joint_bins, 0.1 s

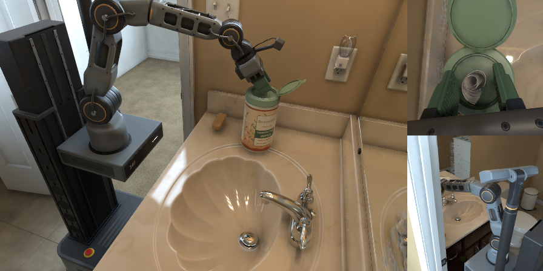R joints -15 11 93 -1 39 2, 588 139 1105, 58 14 -80, 24 -97 0, 46. Torso joints 439. Camera 692 -672 1493, -28 75 -59, 94 35 0

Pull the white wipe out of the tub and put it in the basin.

128 129 127 128 128 128 125 128
